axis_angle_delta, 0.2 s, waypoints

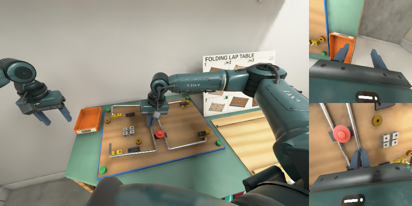R 443 -122 42, 1 19 -98, 10 98 19, 8. L 522 232 110, 0 -1 -100, 9 100 -1, 66. Base. Head -19 41. Camera 109 -27 468, 71 -24 -66, -32 -95 0

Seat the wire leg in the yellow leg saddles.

right position: 0.0 0.0 -0.2; rotation: 0.61 -0.78 -0.17 0.2; gripper: 0.0
left position: 0.0 0.0 0.0; rotation: 0.46 -0.14 -0.88 0.5; gripper: 6.5
base: 0.0 0.0 0.0
